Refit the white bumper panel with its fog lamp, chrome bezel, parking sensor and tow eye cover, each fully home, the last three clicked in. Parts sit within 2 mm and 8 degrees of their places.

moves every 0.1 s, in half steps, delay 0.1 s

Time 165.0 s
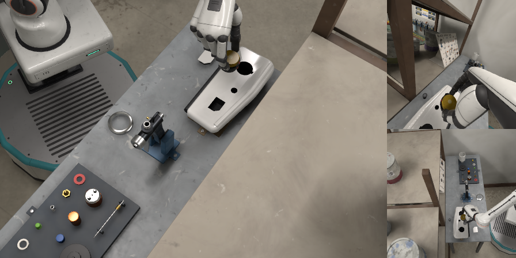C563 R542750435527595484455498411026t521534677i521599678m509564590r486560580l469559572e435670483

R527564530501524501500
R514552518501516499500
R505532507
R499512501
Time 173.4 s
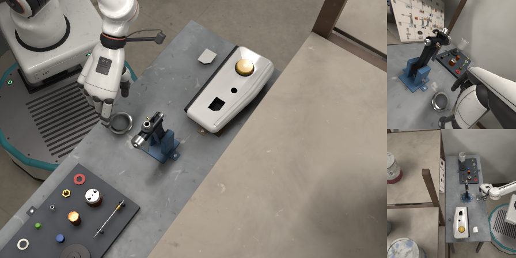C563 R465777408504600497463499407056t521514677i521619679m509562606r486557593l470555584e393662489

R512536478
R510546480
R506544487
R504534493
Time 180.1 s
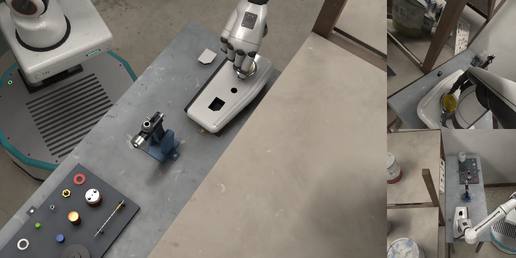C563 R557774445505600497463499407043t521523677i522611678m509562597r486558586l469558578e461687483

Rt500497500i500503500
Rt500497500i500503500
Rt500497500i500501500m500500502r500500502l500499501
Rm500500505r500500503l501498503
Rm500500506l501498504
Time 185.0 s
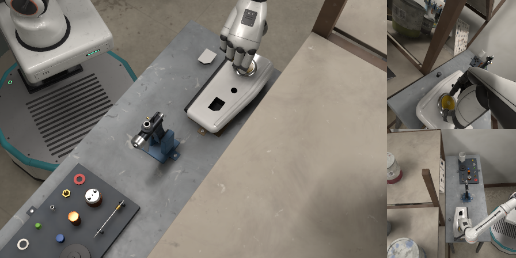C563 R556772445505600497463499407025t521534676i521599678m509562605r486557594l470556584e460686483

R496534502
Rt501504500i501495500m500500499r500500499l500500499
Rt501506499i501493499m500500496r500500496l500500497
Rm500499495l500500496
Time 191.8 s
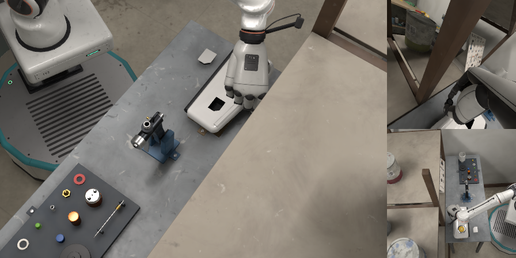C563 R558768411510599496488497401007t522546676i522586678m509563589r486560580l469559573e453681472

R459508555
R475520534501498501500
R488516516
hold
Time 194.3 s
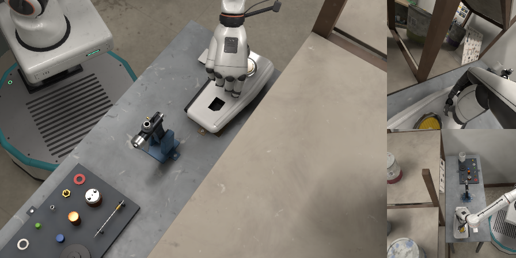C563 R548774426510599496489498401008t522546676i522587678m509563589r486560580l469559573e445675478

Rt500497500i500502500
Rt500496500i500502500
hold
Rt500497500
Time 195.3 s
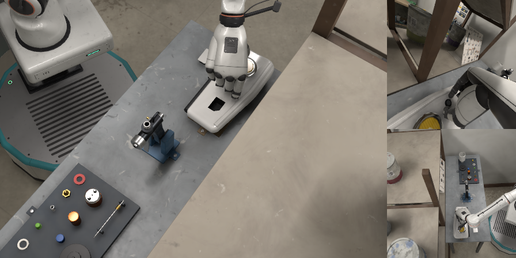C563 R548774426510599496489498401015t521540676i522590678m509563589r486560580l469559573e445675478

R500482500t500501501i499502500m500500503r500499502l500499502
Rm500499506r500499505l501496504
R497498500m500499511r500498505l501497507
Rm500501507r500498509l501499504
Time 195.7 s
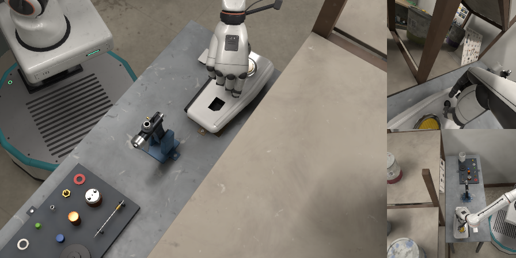C563 R548772426510599496489498401015t521541677i522592679m509562593r486559583l469556576e444675478

Rm500500504l500500503
Rm500500503r500499506l500500502
Rm500500503l500500502
Rm500500503r499500503l501500502
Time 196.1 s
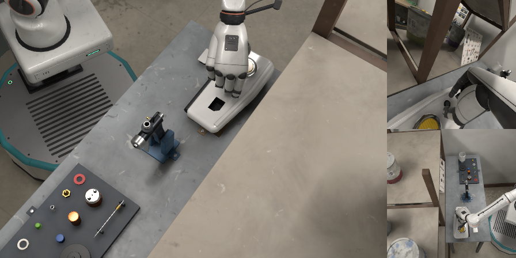C563 R548772426510599496489498401015t521541677i522593679m509562600r486557591l469556580e444675478

Rm500500503l501500502
Rt500506500i501493500m500500504l501500504
hold
Rt500506500i501493500l500500502
Rt500505500i500493500
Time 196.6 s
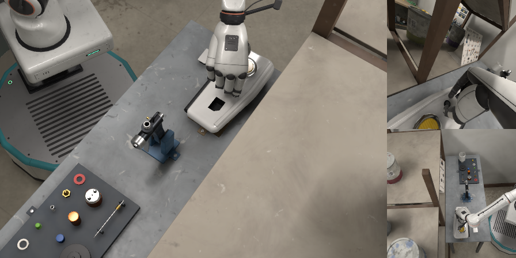C563 R548772426510599496489498401008t522545677i522587679m509562605r486557594l470556584e444675478

Rt500505500i500493500
Rt500505500i501493500
Rt500505500i501492500
Rt500505500
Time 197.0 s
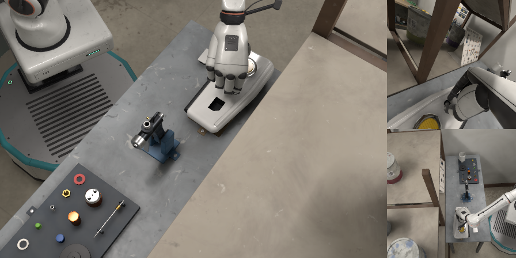C563 R548772426510599496489498401000t522551677i523580679m509562605r486557594l470556585e444675478

Rt499505499
Rt499505500
Rt500504499i501495499r500500499l501500499
Rt501507498i502491497m500500497r500501496l501500497
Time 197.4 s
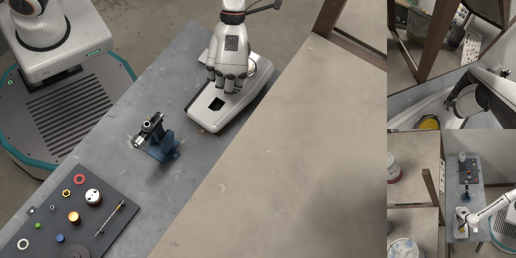C563 R548772426510599496489498401000t521556677i523575679m509562605r486557594l470556585e444675478

Rt501503499i501495499m500499495r500500496l501500496
R496498499t500503499i500499500m500500496r500501497l500501497
R496502499t500504499i499502500m499500500r500501500l501500500
R497510500t500505499i500500499m500500502r500500501l500500502
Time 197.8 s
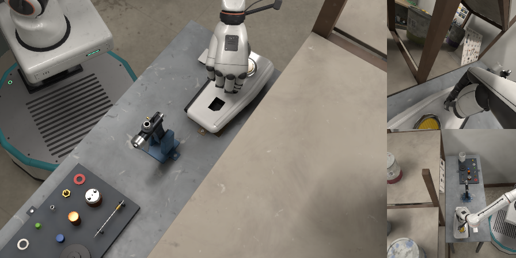C563 R548772426510599496489498401000t521555677i524572678m509562601r486557590l470556581e444675478

R497516500t500506498i500496498m500500501r500501500l500500501
R497516500i501495499m500500497r500501498l500500498
R496522502t501508497i502488497m500500496r500501497l501501497
R496530502t501509497i502487496m500500495r500500496l501501497
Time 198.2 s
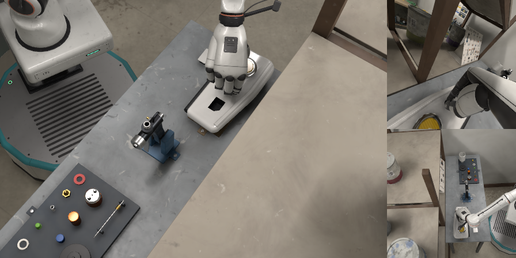C563 R548774426511599496489497401000t521557677i523575679m509562601r486558590l469556582e444675478

R497532500t501510497i502486495m500500496r500501496l501501497
Rt501511497m500500496r500501496l500501497
Rm500500496r500501496l500501497
Rm500500496r500501496l500501497
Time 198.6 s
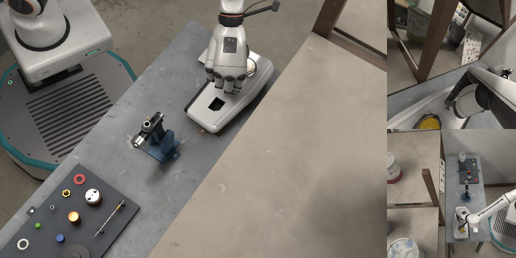C563 R548774426511599496489497401000t521558676i523575679m509562596r486559585l470558577e444675478

Rt502511497m500501496r499501496l500501497
R497516500t502506498i502490497m500500499r500500499l500500499
R497490500t501489501i500508501m500500503r500498503l501498503
R487468515500506497500t501473501i498529500m500499511r500499505l501498505
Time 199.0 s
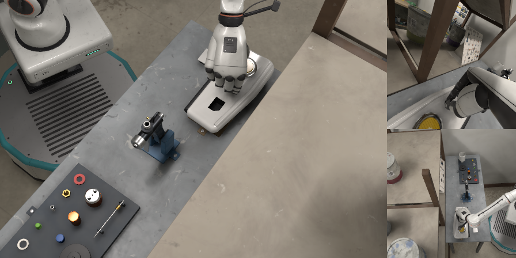C563 R548774426511599496489498401000t521558676i523575679m509563591r486560581l469559574e444675478

R468456544498514487500t500466501i497535500m500500513r500498511l501498509
R451466569496520480500i498528499
R446488581495524479500t500487499m500500503l500499505
R448506585493526481500m500500501r500500502
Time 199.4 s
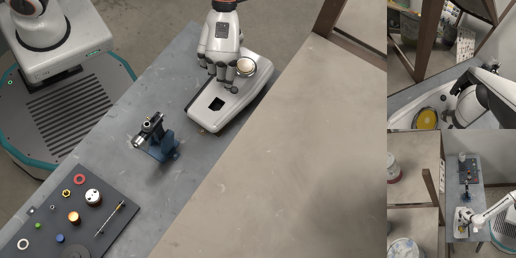C563 R542768434519598494480498402037t521526677i521607679m509562604r486557592l470556583e436670481

R451516588495526482500
R452522589495526482500t500499500
R452524586492524482500
R455528580492522485500
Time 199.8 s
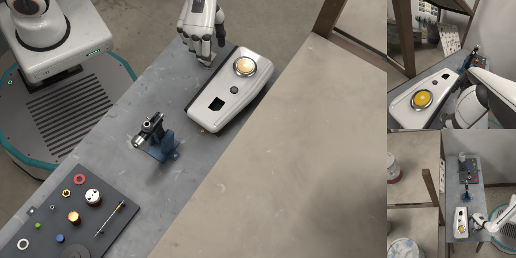C563 R532770453532593484460498408043t522522677i521611679m509562605r486557594l469555584e429667488

R457530572492520485500
R467530554495516488500
R483526531497510492500
R494518513500506497500
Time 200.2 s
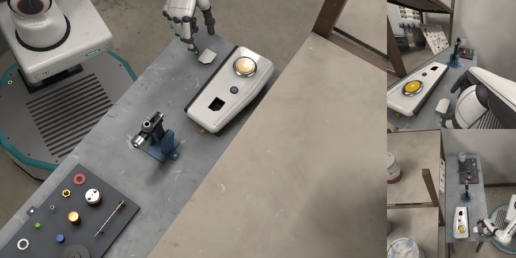C563 R524776468540587472446497416043t521522677i521611679m509562605r486557594l469555584e429668493

R499508504
hold
hold
hold
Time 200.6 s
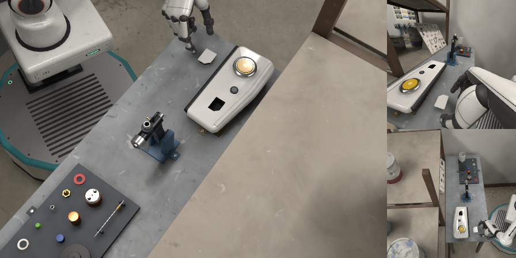C563 R524779470540587470444498417043t521522677i521611679m509562605r486557594l469555584e431669495

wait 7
R499500499
hold
hold
hold
R508512483
R515524468500498500500
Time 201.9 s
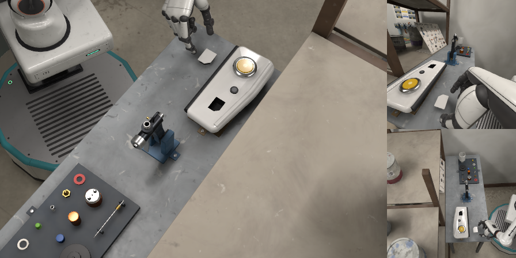C563 R524779470540587471444498417043t521522677i521611679m509562605r486557594l469555584e431669495

R517532467
R516532474
R513526482
R508518491
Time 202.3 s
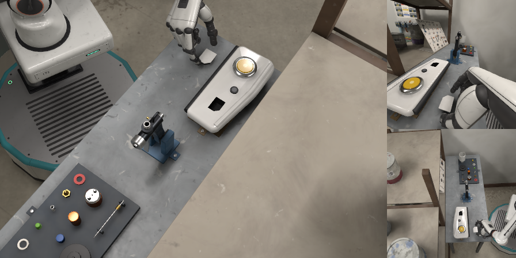C563 R528785463540587471445498417043t521522677i521611679m509562605r486557594l469555584e436671494

R503508497
R499502499
hold
hold
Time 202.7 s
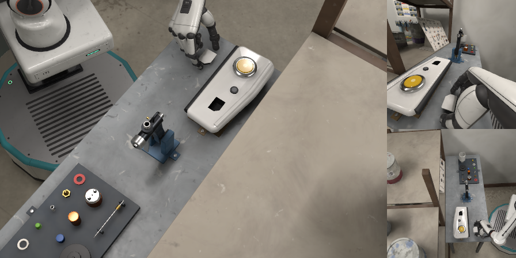C563 R529788462541587471445498417043t522522677i521611679m509562605r486557594l469555584e439672494

hold
Rt499506500i500494500
hold
Ri500493500
Rt500505500i500493500
Rt500505500i500493500
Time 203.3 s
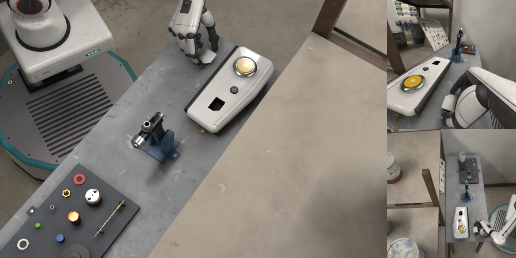C563 R529788462541587471445498417035t521527677i521604679m509562605r486557594l469555584e438672494

Ri500493500
Rt499500500i500496500
Rt500504499i501494498m500500499r500500499
Rt500507499i501492498m500500496r500500496l501501496
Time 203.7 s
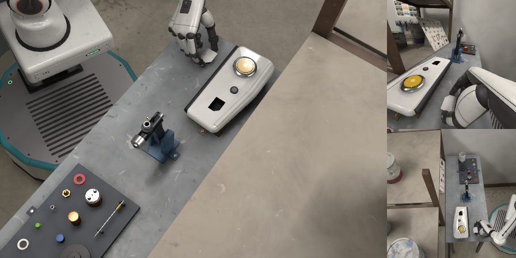C563 R529788462541587471445498417030t522529677i521600679m509562605r486557594l469555584e438672494

Rm500500495
Rm500500495r500500496
Rm500500495r500500496l501501497
Rm500500496r500500496l501501497
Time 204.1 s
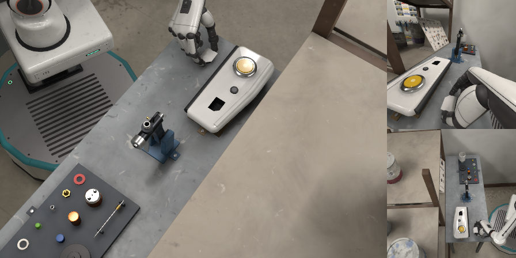C563 R529788462541587471445498417030t522529677i522598678m509562599r486557589l470556580e438672494

Rm500500496r500501496l500501497
Rm500500496r500501496l500501497
R497490497
R495470493m500501497r499501497l500501497
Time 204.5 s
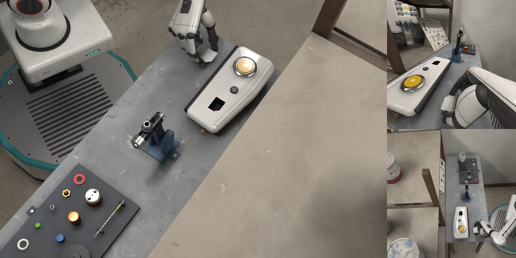C563 R529788462540587471445498417030t522529677i522598678m509562594r486558584l470558576e438672494

R495448479
R491432457t501508499r499502499
R488432435500502500500
R492440420
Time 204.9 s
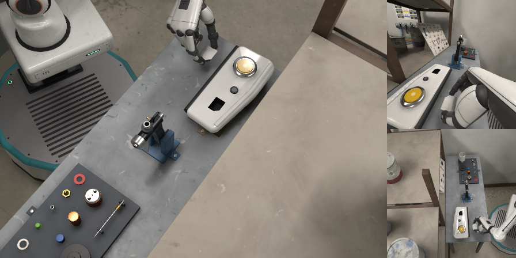C563 R527776455541587471445498417030t522529677i522598678m509563592r486559582l469559574e432669491

R502454408
R512470400499502499500
R519486396
R524498398497502500500
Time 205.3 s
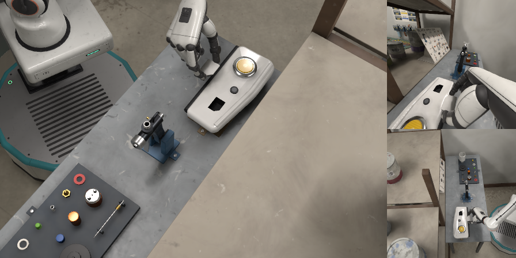C563 R528767434540587472444499417030t522529677i522598678m509563592r485559582l469559574e426666485

R525508407497502500500
R523512421
R516514447497502497500
R508514473
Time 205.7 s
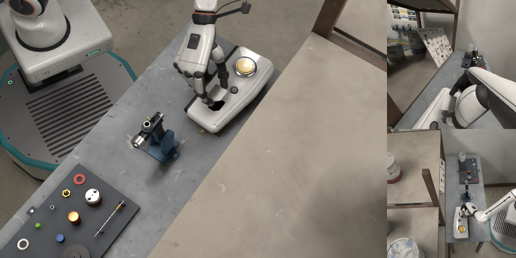C563 R534769415540587471443498418030t522530677i522598678m509563592r485559582l469559574e432669480

R502510491
hold
hold
hold
